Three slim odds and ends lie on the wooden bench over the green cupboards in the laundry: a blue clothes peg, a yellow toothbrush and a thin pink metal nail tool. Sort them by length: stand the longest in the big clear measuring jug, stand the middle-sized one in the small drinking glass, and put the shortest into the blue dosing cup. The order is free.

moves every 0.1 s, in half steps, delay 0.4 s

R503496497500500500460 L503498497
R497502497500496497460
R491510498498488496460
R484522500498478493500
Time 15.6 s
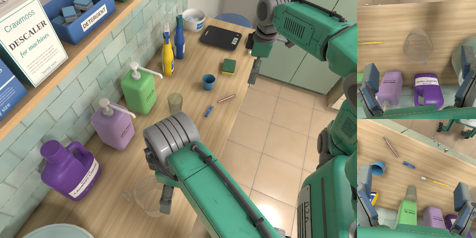C556 R564636395500600500474500404116e590567315 L497631295500600500474500403116e545577224

R477532502498472490460
R473540503501470487460
R469546502501466487500
R467550501501464487500
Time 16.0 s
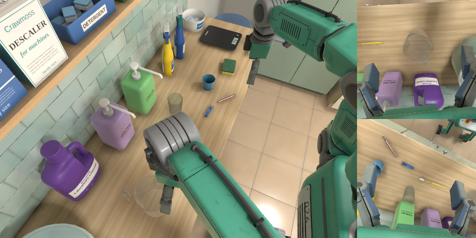C556 R562637395502600499479499402096e589568316 L497631295500600500474500403116e545577224

R466554502501464487500e456522520
R466556502503466487500
R465558504503466487500
R466560502505466488500 L501496496
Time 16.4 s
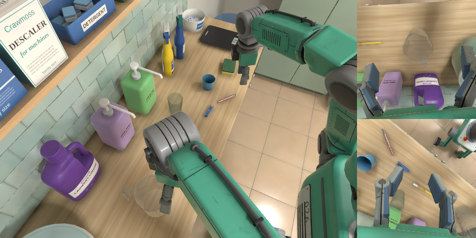C556 R556647396512599500502500400043e585569321 L497631295500600500474500403116e545577224

R468564504505464488500
R468564504505464488500
R468564504508464488500e465524525
R469566502509466489500
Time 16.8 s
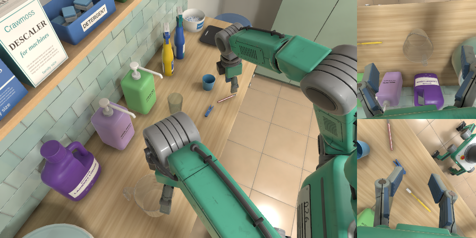C556 R549659397521598505527499404043e576574324 L497631295500600500474500403116e545577224

R472566502509466489500
R475564502509464489500e466530518
R475564502508464491500
R480564501509466492500
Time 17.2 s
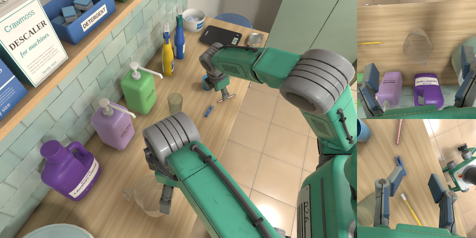C556 R542674399527595516551500414043e568579328 L497631295500600500474500403116e545577224

R483562501512466492500
R486556501512466492500
R490550499511468494500e473532500
R496542499508476497500
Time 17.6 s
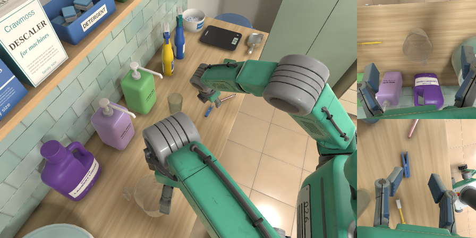C556 R536688400529592528570499429043e562584331 L497631295500600500474500403116e545577224

R500534500504486498500
R500522500503492500500
R500508497
hold
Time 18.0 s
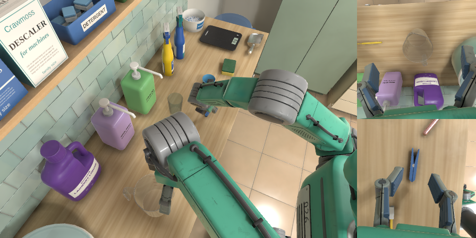C556 R533700400526587541585500447043e555592329 L497631295500600500474500403116e545577224

hold
hold
hold
hold
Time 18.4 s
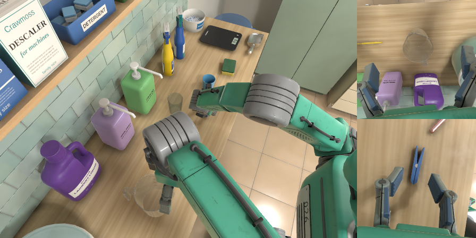C556 R533705401524587544587500451044e552595328 L497631295500600500474500403116e545577224

R503492497
R504492495
hold
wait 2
R501498498
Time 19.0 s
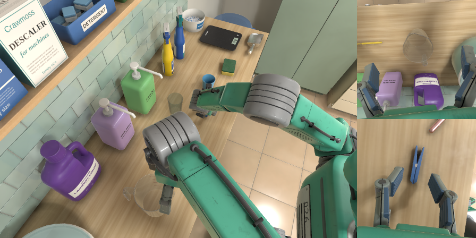C556 R533704401524587544587500451043e552595328 L497631295500600500474500403116e545577224

R501502498
R501506498
R500508500
R500508500
R501506498
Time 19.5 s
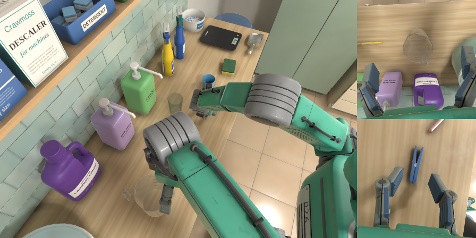C556 R533704400524587544587500451043e553594328 L497631295500600500474500403116e545577224

R501506498
R500506497
R500508497
R501508498
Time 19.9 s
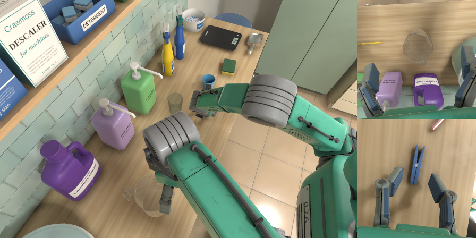C556 R533707401524587544587500451043e551596329 L497631295500600500474500403116e545577224

R501508498
R501508498
R503508497
R503506497
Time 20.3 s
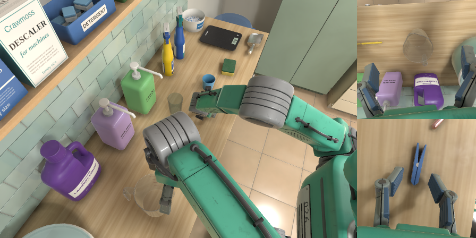C556 R533709401524587544587500451043e550597329 L497631295500600500474500403116e545577224

R500504497
R501496498
hold
hold
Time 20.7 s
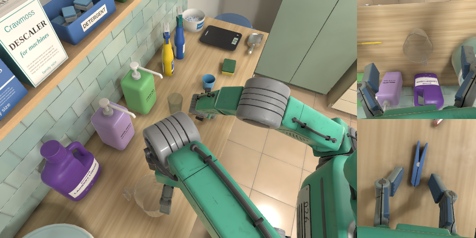C556 R533711401524587544587500451043e549599330 L497631295500600500474500403116e545577224

hold
hold
hold
R500496497500500500460
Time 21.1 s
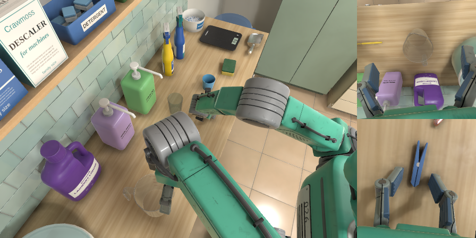C556 R533711401524587544587500451044e549599330 L497631295500600500474500403116e545577224

R500496497500500500460
R501496496500500500460
R503496497
R501496498500500500469
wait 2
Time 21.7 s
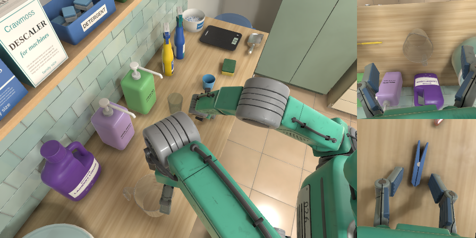C556 R533711401524587544587500451039e549599330 L497631295500600500474500403116e545577224

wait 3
R501482498499502502500
R503466500495502503500
R502454504488504508500
R503452508478506513500
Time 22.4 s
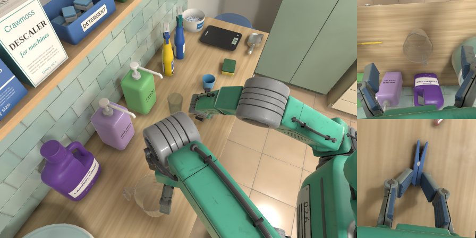C556 R533711401524587543587500451013e549599330 L497631295500600500474500403116e545577224

R504450517471510518500
R504450522470510519500
R505450528470510519500
R505450531470510519500
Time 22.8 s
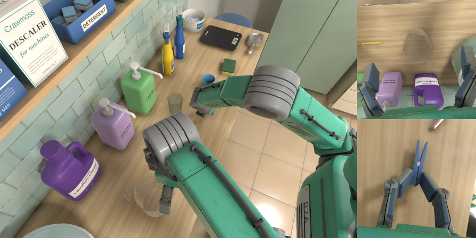C556 R533705402522590538586500449013e553594333 L497631295500600500474500403116e545577224

R504452535472510520500
R505456539472510523500
R506458542472510523500
R507462543472510523500
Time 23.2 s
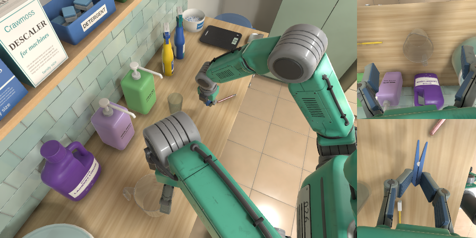C556 R533695407511598516582500443013e568583353 L497631295500600500474500403116e545577224

R506464545473510522500
R505468546473508522500e557530574
R505470546473508524500
R506476548473510524500
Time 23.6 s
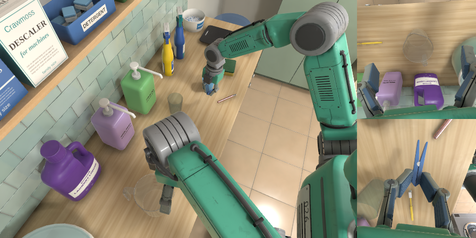C556 R534687416496600495578500438013e585580372 L497631295500600500474500403116e545577224

R506480548475510526500
R506484545475510526500
R504490544475510526500
R504494541476510524500
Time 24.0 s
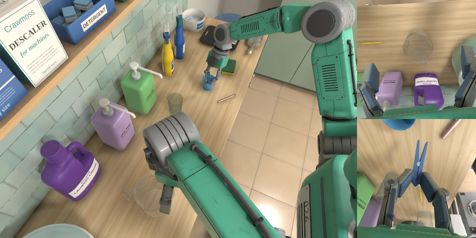C556 R535681426479595477574500433013e599585387 L497631295500600500474500403116e545577223

R504500535479510524500
R505502528482508524500
R504504522487506518500
R504504517491504511500
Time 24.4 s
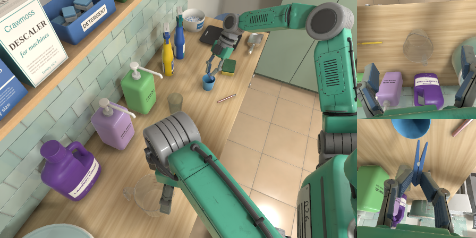C556 R536679436461584462569500428013e611595400 L497631295500600500474500403116e545577223

R502502507496502505500
hold
R501496496
hold
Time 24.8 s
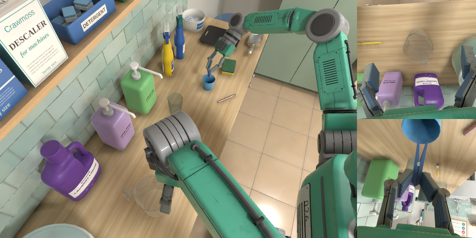C556 R536681443447572455565500424013e618605409 L497631295500600500474500403116e545577223

hold
hold
R501514498
R501534498
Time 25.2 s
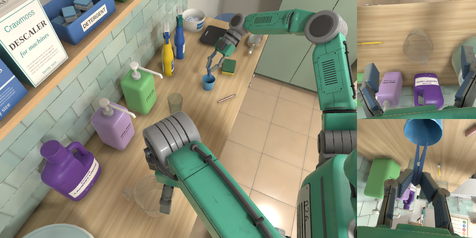C556 R536681443446571454565500424013e618608410 L497631295500600500474500403116e545577223

R503550500499500502500
R506554500
R506548500
R504536498
R503520497
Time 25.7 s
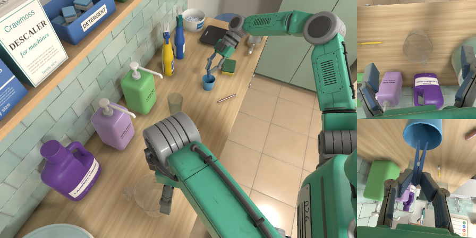C556 R536685444447571454565500424013e618610411 L497631295500600500474500403116e545577223

R503512497500500500510
R503502497500500500507e487508502
R503498497
hold
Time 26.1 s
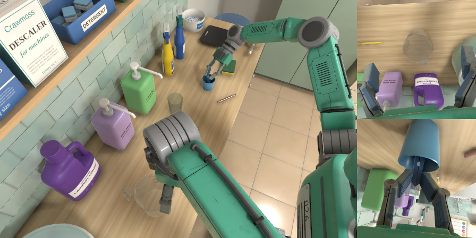C556 R536695444446570454565500424013e617616414 L497631295500600500474500403116e545577223

hold
hold
hold
hold
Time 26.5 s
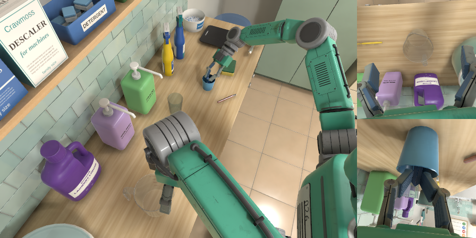C556 R537698444446570454565500424013e616617414 L497631295500600500474500403116e545576223

hold
hold
R502494494
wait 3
R513476503
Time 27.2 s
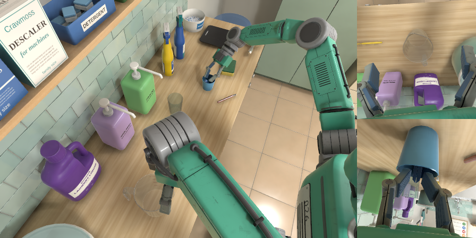C556 R537698444446570454565500424020e616617414 L497631295500600500474500403116e545577223

R523456510501500498500
R527450508509502489500
R527458500516504482500
R524464491521506476500
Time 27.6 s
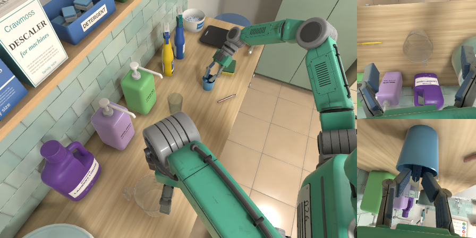C556 R537697444446570454565500424020e617616414 L497631295500600500474500403116e545577223

R522472487522506472500
R520480480524506470500
R517488475524506470500
R516494469522506469500
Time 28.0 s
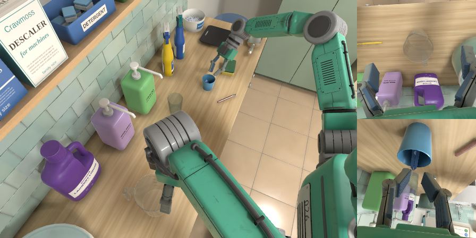C556 R542689446451578460563500423020e618608410 L497631295500600500474500403116e545577223

R515500468522506469500
R513506464521506470500
R510512461521506470517
R509516460521506470500
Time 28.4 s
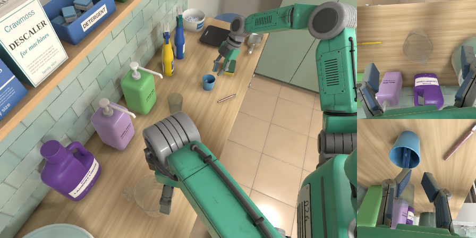C556 R545686443465590474560500420020e612593400 L497631295500600500474500403116e545577223

R507518461522506469500
R506520460521506467500
R506524460519506469500
R505526461519506469500e397524429
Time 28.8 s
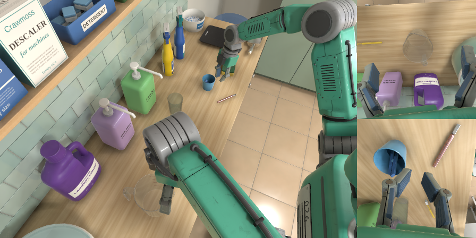C556 R548688436485598490556500417020e599584387 L497631295500600500474500403116e545577223

R505528464519506469500e397536429
R502528467518506468500
R504530471518506468500
R503526479515506471500
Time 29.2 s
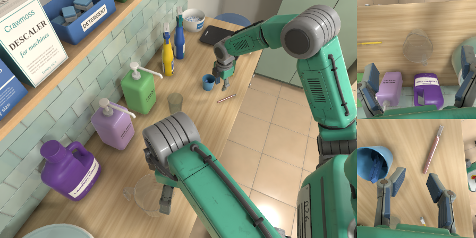C556 R549694427510599506552500415037e581582372 L497631295500600500474500403116e545577223

R503524484514506475500
R502520491511504481500
R502516494508502488500
R503508497504500493500
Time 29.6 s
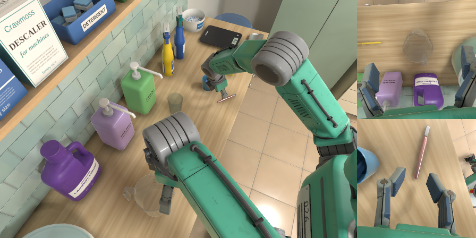C556 R549700421532593518549500413037e562590357 L497631295500600500474500403116e545577224

R503500497
R503496497500500500500
hold
R501498498
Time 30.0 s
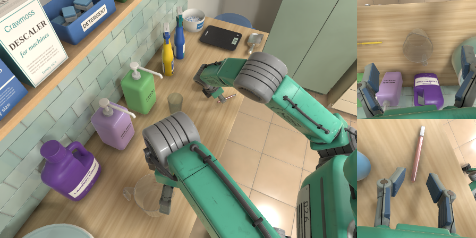C556 R549705420544587523546500411037e552599350 L497631295500600500474500403116e545577224

R501510498
R498522499499502502500
R498524499
R500518500
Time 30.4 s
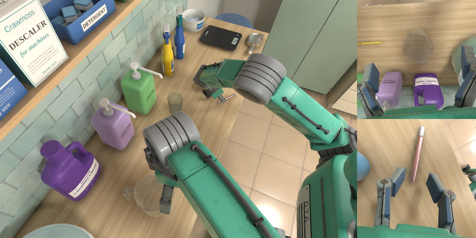C556 R549705420544586523546500411037e551600349 L497631295500600500474500403116e545577224

R503512497
R503506497
hold
hold
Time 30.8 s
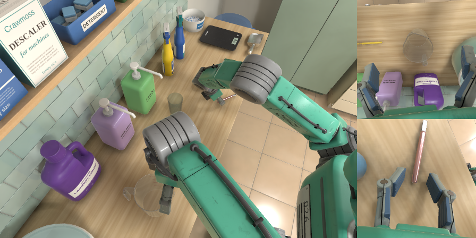C556 R549709420544587522546500411037e550602351 L497631295500600500474500403116e545577224

R501496496500500500462
hold
hold
R501496498
hold
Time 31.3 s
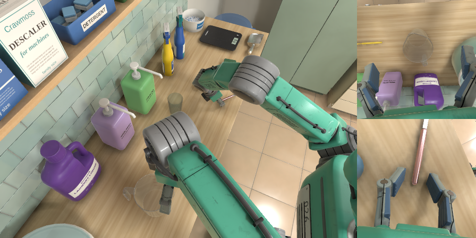C556 R549711420544587522546500411037e549604352 L497631295500600500474500403116e545577224

hold
hold
hold
hold
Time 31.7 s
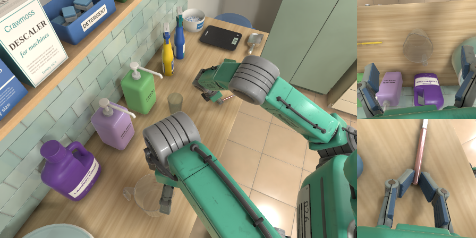C556 R549711420544587522546500411010e549604352 L497631295500600500474500403116e545577224

hold
R501498498
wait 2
R500476497502500501500
R497454497500500503500
R493436496494500513500
R488430492487500524500e557436520
R481424491484500534500e573428526
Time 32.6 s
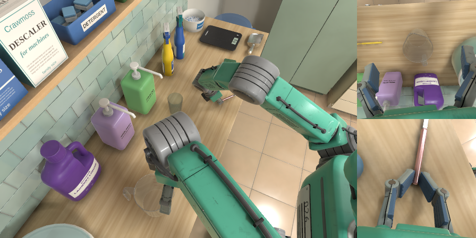C556 R549711420544587522545500411010e549604352 L497631295500600500474500403116e545577224

R472424489483500535500
R464426487481500537500
R458428484481500537500
R455432485481500537500
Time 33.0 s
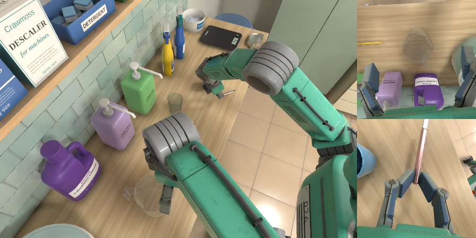C556 R547699420534593518546500411010e557594353 L497631295500600500474500403116e545577224

R451436483481500537500
R445440484481500537500
R442446481481500537500
R441450480481498537500
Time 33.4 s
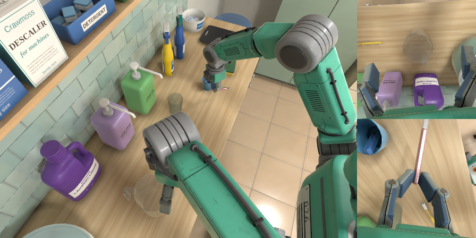C556 R539684417508600505545501411010e574580358 L497631295500600500474500403116e545577224

R441454480481498537500
R441458480481500537500
R439462481481500537500
R441468480480500538500e531524556
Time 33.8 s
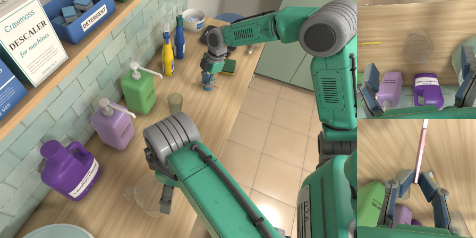C556 R527673414483598492545500411010e588576366 L497631295500600500474500403116e545577224

R442472481481500540500
R445478481483500538500
R448482484481500537500
R455488485482500535500
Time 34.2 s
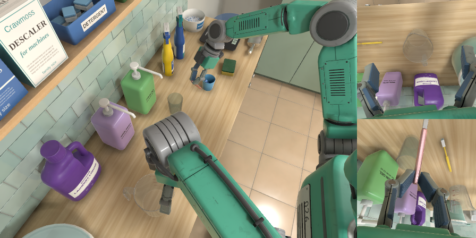C556 R514665410459589479546500411010e597577376 L497631295500600500474500403116e545577224

R462492486485500529500
R471496488489500522500
R477498490494500516500
R488498492
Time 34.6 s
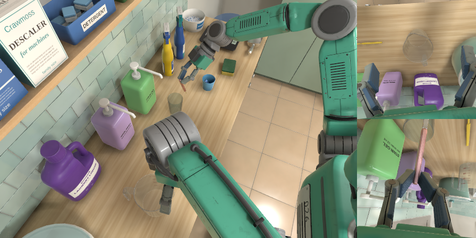C556 R503661407438571468546500411010e604583387 L497631295500600500474500403116e545577223

R497498495
hold
hold
R503510497499500502500
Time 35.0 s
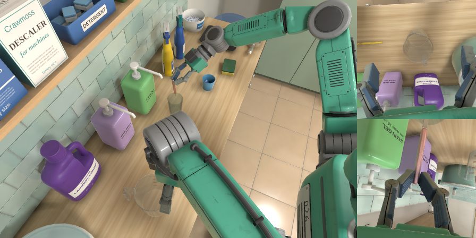C556 R497661406429560463546500411010e607591397 L497631295500600500474500403116e545577223

R503526497
R503544497
R503552497498500499500
R503560497
R501560498
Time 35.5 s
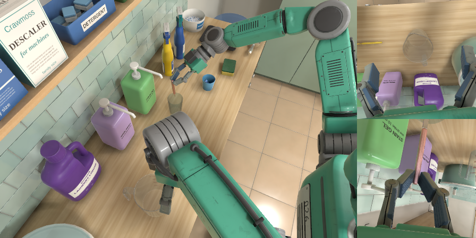C556 R496662405428559463546501411010e607592398 L497631295500600500474500403116e545577223

R503556497e486538522
R504548498e487534518
R503534497e490528515
R503524497e492524512
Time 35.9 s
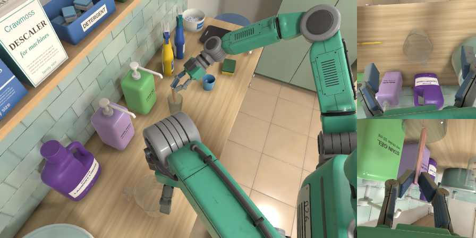C556 R496672405428558462546500411010e606599402 L497631295500600500474500403116e545577223

R503514497e493516508
R503510497500500500510e492514506
R501502496500500500506e492510503
Re493506502
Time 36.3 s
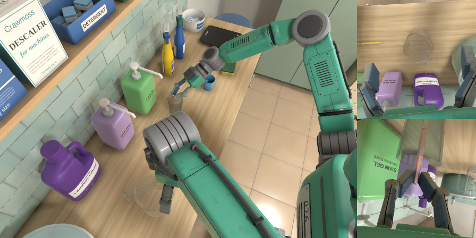C556 R496684406428558462546499411010e604605406 L497631295500600500474500403116e545577223

hold
hold
hold
hold
